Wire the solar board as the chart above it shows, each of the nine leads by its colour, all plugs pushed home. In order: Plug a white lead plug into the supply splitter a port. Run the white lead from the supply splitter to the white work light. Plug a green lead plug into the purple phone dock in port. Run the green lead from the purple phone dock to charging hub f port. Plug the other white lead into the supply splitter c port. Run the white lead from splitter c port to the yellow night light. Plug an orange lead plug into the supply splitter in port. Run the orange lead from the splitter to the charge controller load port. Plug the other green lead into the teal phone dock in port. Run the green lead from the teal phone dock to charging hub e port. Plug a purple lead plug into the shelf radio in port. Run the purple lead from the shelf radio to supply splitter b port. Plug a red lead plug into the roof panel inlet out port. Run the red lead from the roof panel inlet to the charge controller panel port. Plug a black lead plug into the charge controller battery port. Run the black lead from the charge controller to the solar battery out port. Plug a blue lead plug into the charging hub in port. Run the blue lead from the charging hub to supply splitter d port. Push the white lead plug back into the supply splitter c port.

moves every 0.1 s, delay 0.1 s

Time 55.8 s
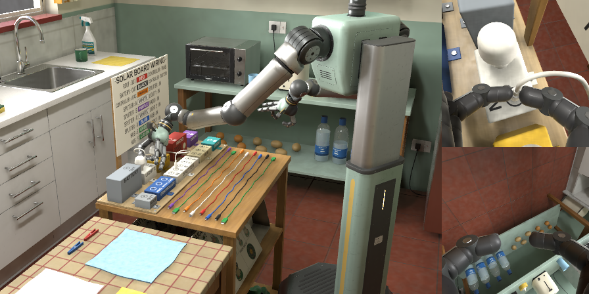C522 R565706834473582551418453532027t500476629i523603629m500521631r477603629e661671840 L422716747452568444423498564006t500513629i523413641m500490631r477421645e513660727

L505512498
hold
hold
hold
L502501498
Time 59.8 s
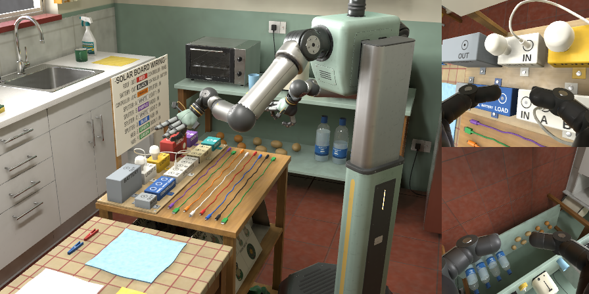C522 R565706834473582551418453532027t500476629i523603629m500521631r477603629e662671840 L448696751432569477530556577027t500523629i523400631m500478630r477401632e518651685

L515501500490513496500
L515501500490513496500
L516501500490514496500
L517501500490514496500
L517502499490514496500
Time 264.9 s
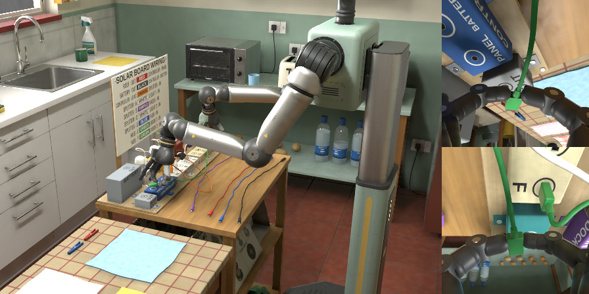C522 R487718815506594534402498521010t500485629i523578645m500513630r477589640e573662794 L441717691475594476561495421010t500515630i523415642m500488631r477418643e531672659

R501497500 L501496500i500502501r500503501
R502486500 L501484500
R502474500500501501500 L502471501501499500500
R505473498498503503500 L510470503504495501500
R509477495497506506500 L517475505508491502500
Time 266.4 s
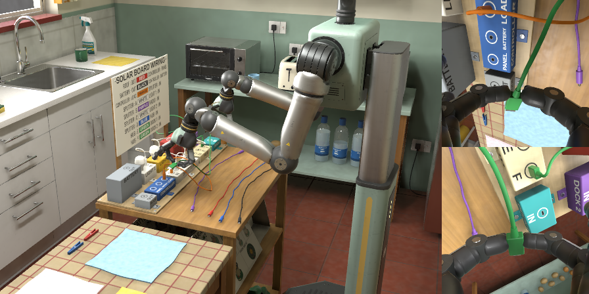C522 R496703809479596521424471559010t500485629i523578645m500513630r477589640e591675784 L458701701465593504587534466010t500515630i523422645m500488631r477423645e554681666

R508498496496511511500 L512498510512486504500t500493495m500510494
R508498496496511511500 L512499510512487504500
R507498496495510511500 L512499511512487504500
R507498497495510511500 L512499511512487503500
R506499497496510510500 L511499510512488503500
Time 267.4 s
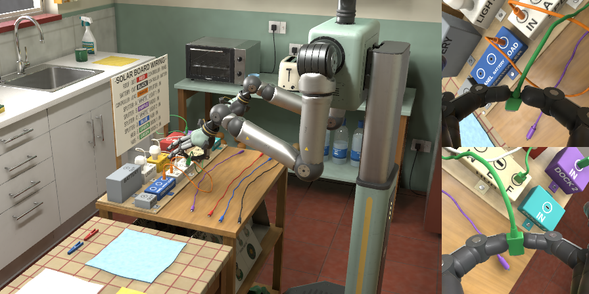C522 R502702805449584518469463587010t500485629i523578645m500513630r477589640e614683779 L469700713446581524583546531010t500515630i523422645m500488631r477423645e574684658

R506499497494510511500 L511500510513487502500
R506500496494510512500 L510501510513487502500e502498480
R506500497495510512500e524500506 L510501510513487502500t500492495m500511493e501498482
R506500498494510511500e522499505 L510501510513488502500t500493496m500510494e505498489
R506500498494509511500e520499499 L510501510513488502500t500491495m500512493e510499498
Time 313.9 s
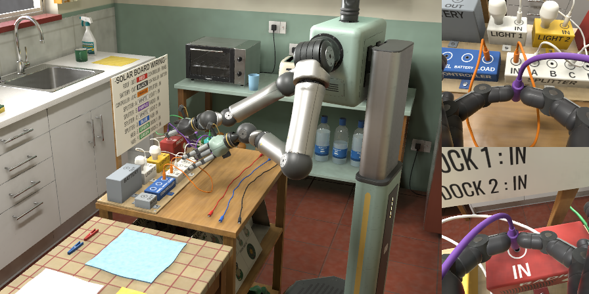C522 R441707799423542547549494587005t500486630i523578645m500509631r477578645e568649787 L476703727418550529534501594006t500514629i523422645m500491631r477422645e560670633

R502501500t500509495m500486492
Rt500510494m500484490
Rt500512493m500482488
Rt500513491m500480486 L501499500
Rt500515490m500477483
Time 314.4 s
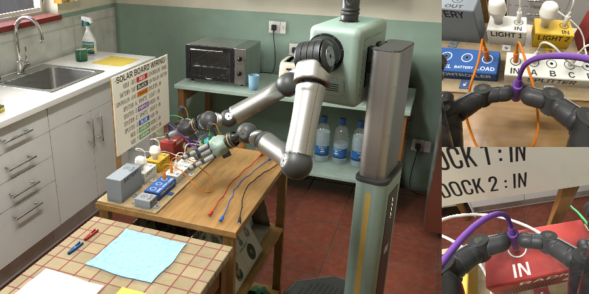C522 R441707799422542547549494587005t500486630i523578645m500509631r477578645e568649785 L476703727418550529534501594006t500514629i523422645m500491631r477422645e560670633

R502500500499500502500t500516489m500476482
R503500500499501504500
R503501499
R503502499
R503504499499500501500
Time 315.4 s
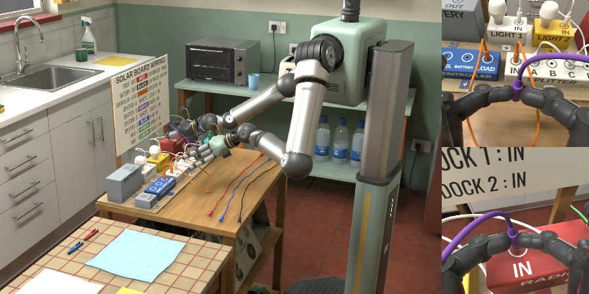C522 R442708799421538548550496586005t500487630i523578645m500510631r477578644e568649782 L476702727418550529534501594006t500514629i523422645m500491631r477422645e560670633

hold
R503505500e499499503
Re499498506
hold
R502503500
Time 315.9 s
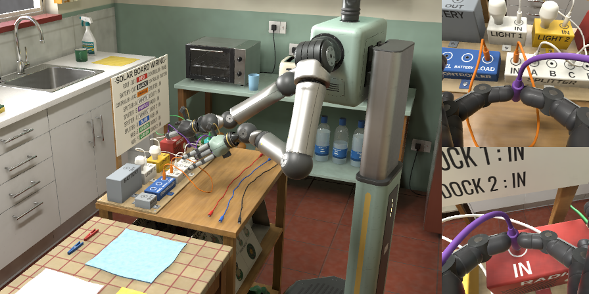C522 R442708799421538548550495586005t500487630i523578645m500510631r477578644e568648784 L476702727418550529534501594006t500514629i523422645m500491631r477422645e560670633

R502501500497501502500
hold
R503504499
R503506499
R503509499
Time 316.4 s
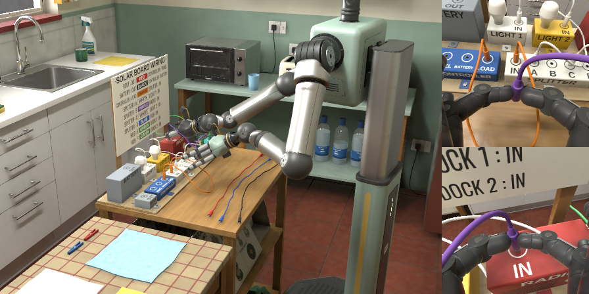C522 R441707799421538548551497586005t500487630i523578645m500510631r477578644e568648784 L476702727418550529534501594006t500514629i523422645m500491631r477422645e560670633

R503509500
hold
hold
hold
R503505500500498499500
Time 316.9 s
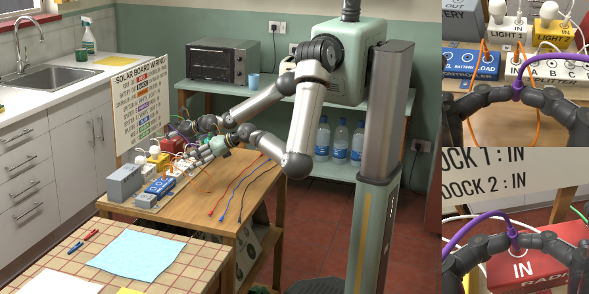C522 R441708799421537549551496586005t500486630i523578645m500509631r477579644e567647782 L476702727418550529534501594006t500514629i523422645m500491631r477422645e560670633

R503501501504495497500
R502500502505493497500e507507517
R503499503504493499500
R504500502502496500500
R503502502e501501496
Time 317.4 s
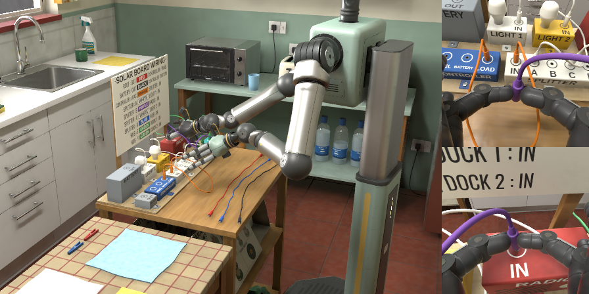C522 R441708799418537544542487590005t500486630i523578645m500509631r477578645e569650789 L476703727419550529534501594006t500514629i523422645m500491631r477422645e560671633

Re500501491
R503503502
hold
hold
R503503503
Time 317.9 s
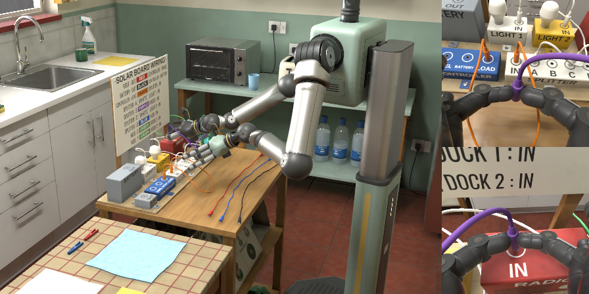C522 R441708799418537543542487590005t500486630i523578645m500509631r477578645e570651788 L476702727418550529534501594006t500514629i523422645m500491631r477422645e560670633

R504503504
R504504504
R504505505
hold
hold
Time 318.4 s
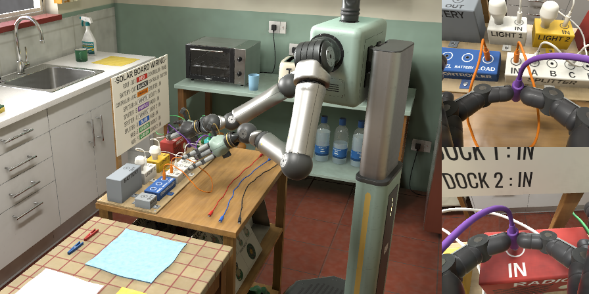C522 R442708799417537543541488590005t500486630i523578645m500509631r477578645e570651788 L476703727418550529534501594006t500514629i523422645m500491631r477422645e560670633

hold
R504503504
hold
hold
R503501502t500515490m500478485
R502499500t500514490i500500499m500479486
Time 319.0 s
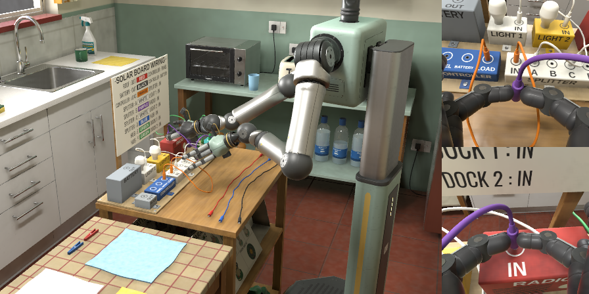C522 R442709799417537543541488590005t500486630i523578645m500509631r477578645e570651788 L476703727418550529534501594006t500514629i523422645m500491631r477422645e560670633

Rt500510493i500506496m500485490r500506497
Rt500503496i500514492m500497496r500516491
Rt500498499i500519489m500505499r500520488
Rt500497499i500515490m500507500r500518488
R502498500i500512491m500507500r500512491
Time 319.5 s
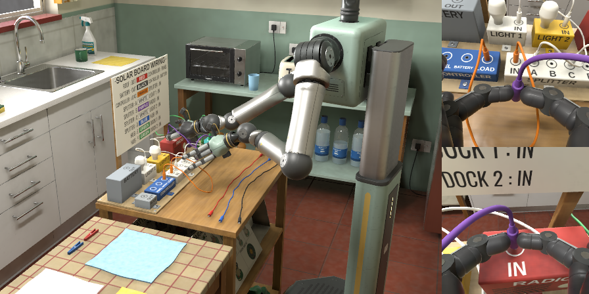C522 R442709799418537543542487590006t500486629i523590639m500510630r477591638e570651788 L476703727418550529534501594006t500514629i523422645m500491631r477422645e560670633

Ri500508494m500504501
Rm500501500
hold
R501495500499500499500
R501491501i500501499
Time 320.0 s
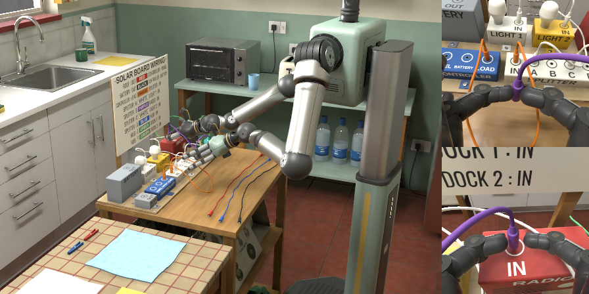C522 R442709799418537543542487590015t500483629i523602630m500516631r477602629e570651788 L476703727418550529534501594006t500514629i523422645m500491631r477422645e560670633

R500491503498500498500
R499494505498500498500
Ri500502498
hold
hold
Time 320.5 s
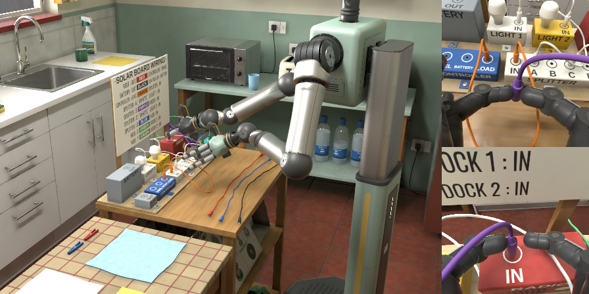C522 R441706800419541542541488590015t500483629i523601631m500516631r477602629e570650792 L476703727418550529534501594006t500514629i523422645m500491631r477422645e560670633

hold
R500499500
R498499500t500502500i500502498m500498500
R499498499t500505500m500495500
hold
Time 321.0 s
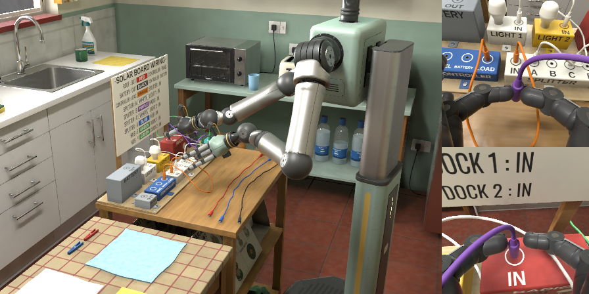C522 R440706800419541542541488590013t500484629i523601631m500515631r477602629e569649790 L476703727418550529534501594006t500514629i523422645m500491631r477422645e560670633

Rt500504500i500502498m500495500
Rt500504500m500495500
Rt500499500m500495500
Rt500501498i500502498m500496498r500499501
Rt500505497i500499500m500491495r500495504
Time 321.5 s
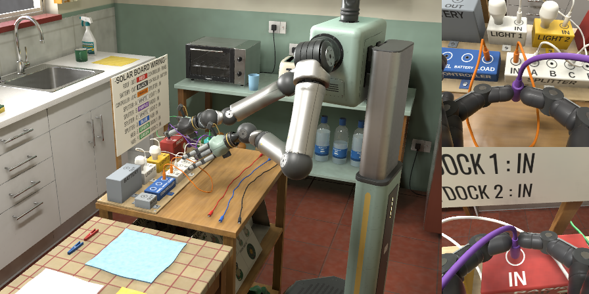C522 R440706800419541542541488590004t500487630i523600632m500509631r477602629e569649790 L476703727418550529534501594006t500514629i523422645m500491631r477422645e560670633

Rt500509495i500496503m500487492r500494505
Rt500509495i500494504m500487492r500494505
Rt500509495i500495504r500494505
R502500502i500497502m500487492r500494505
R503502502r500493505
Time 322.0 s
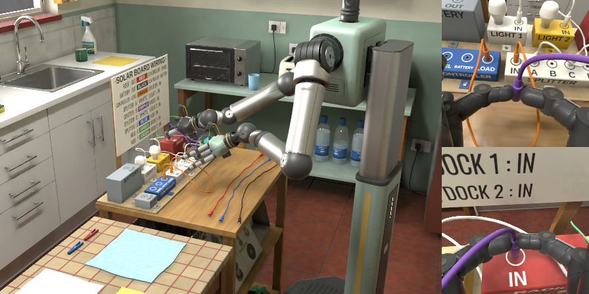C522 R440706800419541542541488590001t500488628i523590639m500508630r477595635e569649790 L476703727418550529534501594006t500514629i523422645m500491631r477422645e560670633

R504504502t500509495i500499500m500486491r500493504
R504506502i500497501r500496503
R504507502i500496503r500495503
Ri500494504r500494503
Rr500498501
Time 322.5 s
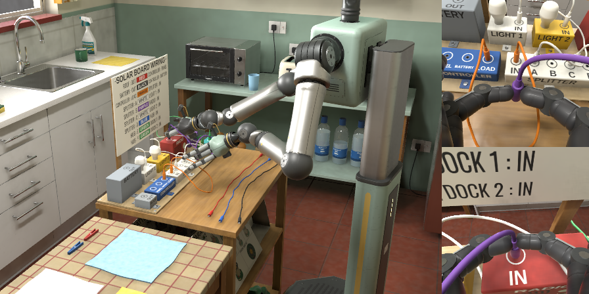C522 R440706799419540542541489590001t500489628i523587641m500508630r477587641e569649789 L476702727418550529534501594006t500514629i523422645m500491631r477422645e560670633

Ri500500499r500498501
Ri500502499r500497501
Ri500501499r500497502
Ri500498501r500497501
R502506505i500499500r500497501
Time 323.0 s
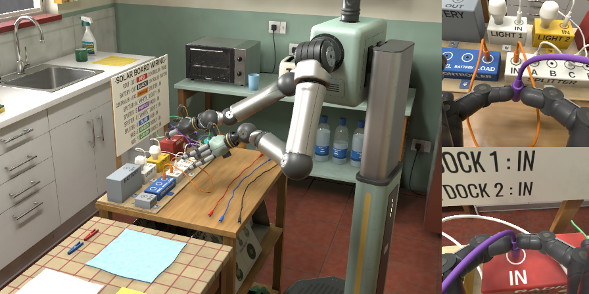C522 R440706799419540542541489590001t500489628i523585642m500508630r477582644e569649789 L476703727418550529534501594006t500514629i523422645m500491631r477422645e560670633

R501506506i500498501r500499500
R502507506i500498501r500497501
R504509505
R505510505
R506511505
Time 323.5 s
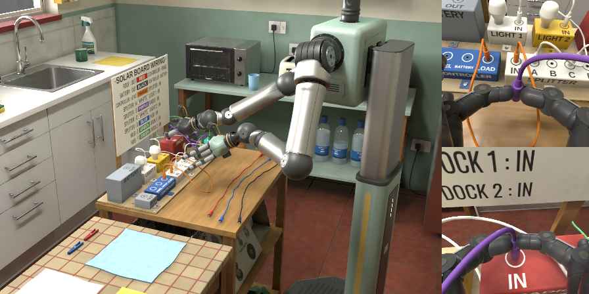C522 R440707800419540542541489590001t500489628i523582644m500508630r477578645e568649788 L476702727418550529534501594006t500514629i523422645m500491631r477422645e560670633

R506510504
R506512505
hold
hold
hold
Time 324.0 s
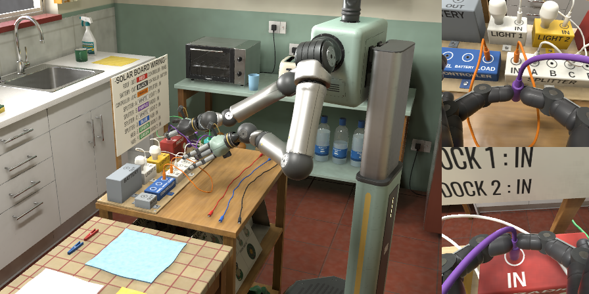C522 R440707800418540542541489590001t500489628i523582644m500508630r477578645e568649787 L476702727418550529534501594006t500514629i523422645m500491631r477422645e560670633

R504505502t500511494i500498500m500483489
R502500500i500499500r500501500
R502499500t500507496i500505497m500488493r500507497
Rt500499499i500514492m500500498r500516491
Rt500493501i500517489m500508500r500517490
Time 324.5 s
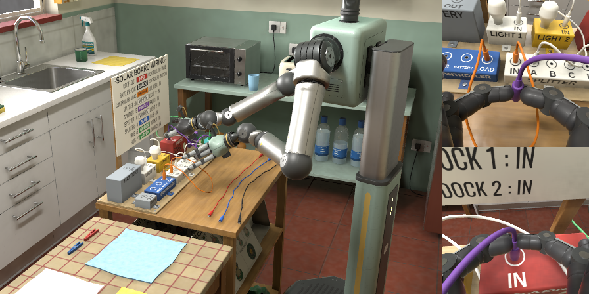C522 R439707800419541542541489590001t500489628i523583643m500508630r477581644e569649788 L476703727419550529534501594006t500514629i523422645m500491631r477422645e560671633

Rt500493502i500513491m500509501r500515490
Rt500493501i500511491m500509501r500512491
Rt500494501m500504501
Rt500498500
hold
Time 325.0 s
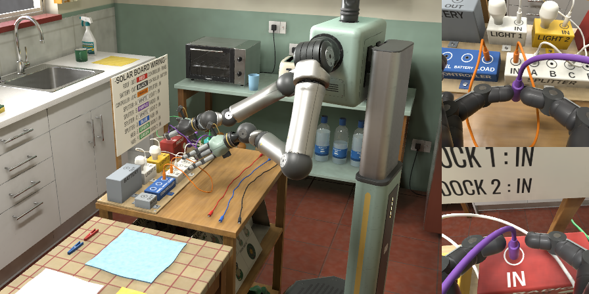C522 R440708800419541542541488590018t500482629i523600631m500517630r477601631e569649788 L476703727418550529534501594006t500514629i523422645m500491631r477422645e560670633

R507496498t500497500m500504500r500501499
R512495495t500493500m500507500e508506518
R517493493499500498500t500490502m500510500e511507524
R520491491497500495500t500490500m500509500e513507524 L501498502
R522488490496500492500t500493500 L496496508500499497500
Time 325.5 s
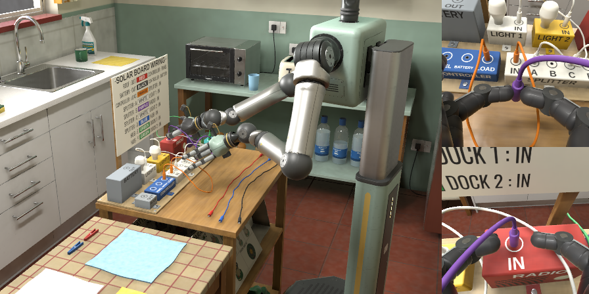C522 R445706798420543542541488590032t500474629i523602629m500524631r477601630e572652795 L476702727418550529534501594006t500514629i523422645m500491631r477422645e560670633

R523485489496500491500 L490494515500498494500
R526482492497500490500 L486494520500496492500e483511529
R531481496500500489500 L484493521499495490500e480511536
R538485505506499488500 L485493522498494489500t500493495m500510494e478510541
R544490513511497488500 L487494521497493489500t500492495m500512493e473506542
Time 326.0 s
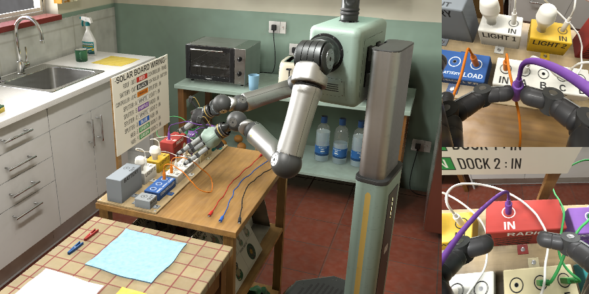C522 R459698793430559540539484591042t500469629i523602629m500529631r477601630e581655807 L469700736424561524528497596006t500514629i523422645m500491631r477422645e554675645

R548494518513496488500 L488495520497493490500t500493495m500510494r500501500e466500540
R548497520512496487500 L489496518497493491500t500492495m500512493e461493535
R548499520511496486500 L490497516497493493500t500491494m500514491e458486531
R547501520510495486500 L491497514496492494500t500490493m500516490e459482528
R546502521509494485500 L492498513496492495500t500488492m500518488r500499500e461479527
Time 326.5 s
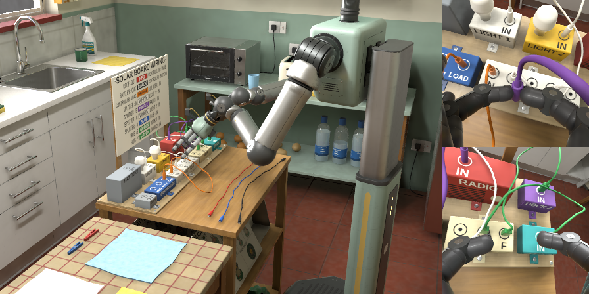C522 R485696803441564549524457587042t500469629i523602629m500529631r477601630e593655824 L462699746433574511514499599006t500514629i523422645m500491631r477423645e535673664

R548502522509494485500 L492498513495491496500t500487491m500519486
R547503521509494485500 L492499513495490497500
R546504521508494485500 L492499513495489498500
R546505521508494485500 L493501514495488499500t500489493m500517489r500501500
R547504521508494484500 L493502513495487502500t500490494m500515491
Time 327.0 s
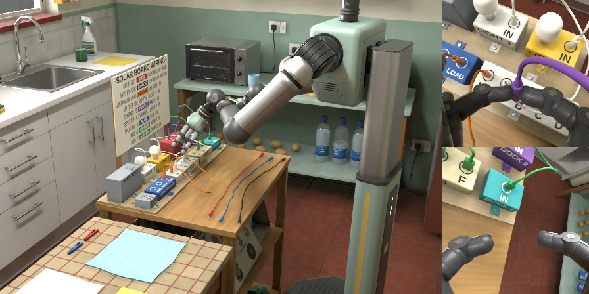C522 R511698815454571553499440580042t500469629i523602629m500529631r477601630e611659833 L457700752437577491495507600006t500514629i523422645m500491631r477422645e515660679

R546504521507494484500 L496503511496487504500t500489493m500517489
R546505520507494484500t500505500m500498500 L497504509496488506500t500492495i500501500m500512493
R546505520507495484500t500508500m500495500 L498505507497488507500t500494496m500510494r500501501
R546505520506495484500m500491500 L499505505498488508500r500500501
R545505519505495483500m500495500e534505496 L500506504498488508500
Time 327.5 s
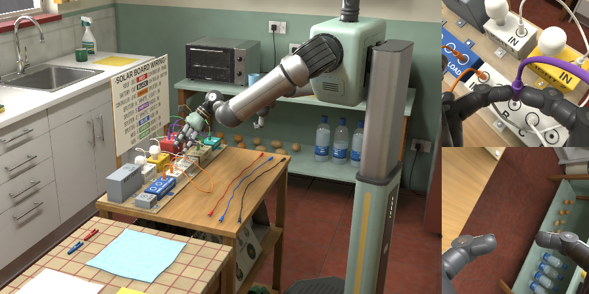C522 R536701826470576558471435570035t500473629i523602629m500526631r477601630e631662836 L454703757435570470470513594006t500514629i523423646m500491631r477423645e510651696

R546505519505495483500m500495500e532503495 L501507504499488508500
R547504518505497483500m500496500e530500497 L502509503499489509500
R546504517505498482500t500502500e526499497 L504510500500489510500
R545504516504499482500t500503500 L506512498500490511500
R543503514502502482500t500500499m500498499 L508514496501490510500
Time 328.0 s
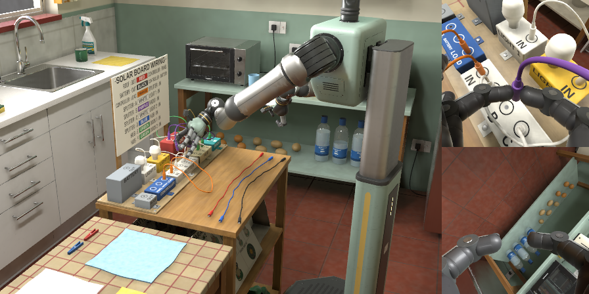C522 R562704837490577563446443562024t500477629i523602629m500519631r477601630e650662834 L454708759432557454448507585006t500514629i523423646m500491631r477423646e516651711

R534501510501504486500t500504497i500498502m500492496r500499500 L508512496501492508500
R523500505501504490500t500502500i500501500m500499500r500501499 L506509496500494506500
R512500502t500503499i500499501m500496499r500501499 L504504497
Rt500501501i500501500m500504502
Rr500504496 L500499498
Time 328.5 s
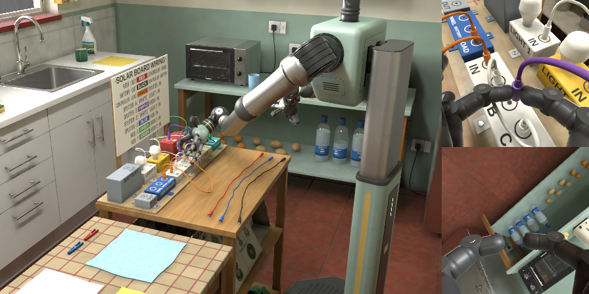C522 R576705842508576564439453564017t500480628i523602630m500515629r477599632e657662832 L457713758432550446438500579006t500514629i523423646m500491631r477423646e525654720

hold
hold
hold
R500499498 L501498498
L501498497
L500499497
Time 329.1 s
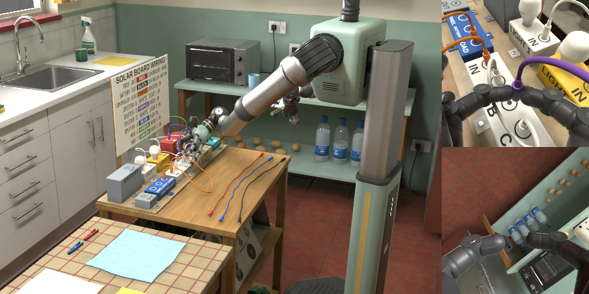C522 R576705841508576564439453564020t500480629i523603629m500518630r477599632e657662832 L457713758432550446438501579006t500514629i523423646m500491631r477423646e525654720

hold
hold
hold
L503505496500499500500
L504511494500497500500e515507508
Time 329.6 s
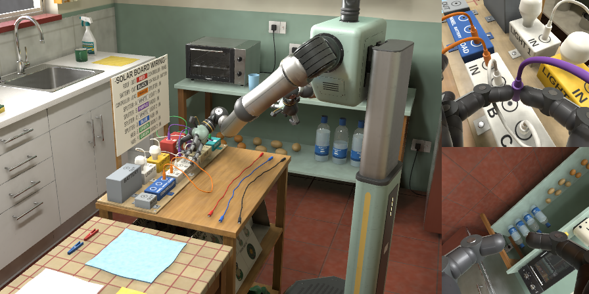C522 R576705841508576564439453564020t500480629i523603629m500518630r477599632e657662832 L457713757432550446438500579006t500514629i523423646m500491631r477423646e524654719

L503512494e517507510
L501509497e513505507
L500505497e507503503
Le503501501
hold
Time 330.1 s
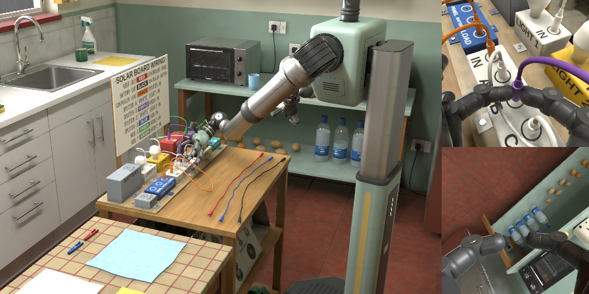C522 R576705841508576564439453564020t500480629i523603629m500518630r477599632e657662832 L457719756433550444436501577006t500514629i523423646m500491631r477423646e530657723

hold
hold
hold
hold
hold
R500499498
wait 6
L500501498501500500500
L499504497e506501504
